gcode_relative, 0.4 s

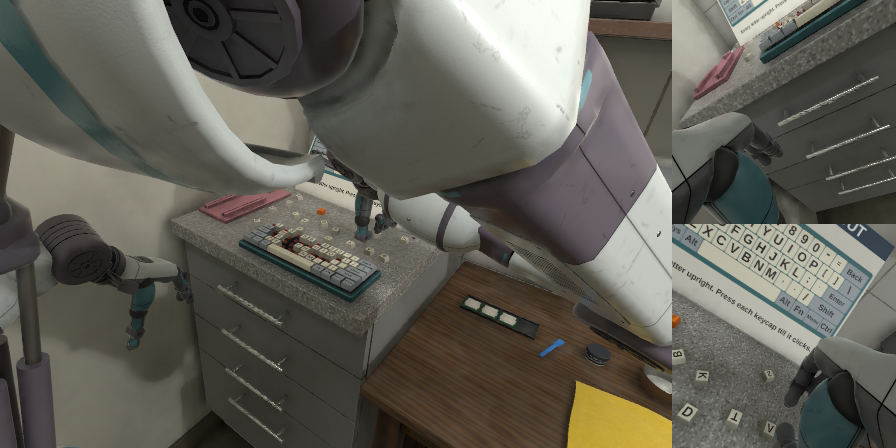R 574 -148 914, 0 0 -100, 94 -35 0, 9, tips 24 37 133, 26 79 135, 9 54 93. L 292 200 783, 2 2 -100, -100 1 -2, 119, tips 22 14 152, 30 -130 154, 6 -130 154. Base. Camera -162 -305 1332, 84 28 -47, 35 -93 7

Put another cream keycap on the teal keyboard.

T1 G91 G1 X0.1 Y-0.3 Z-41.4 A0.0 B0.0 C0.0 S3.2
T1 M100 (thumb) -0.1 4.9 -0.1
T1 M100 (index) 0.1 -5.0 0.1
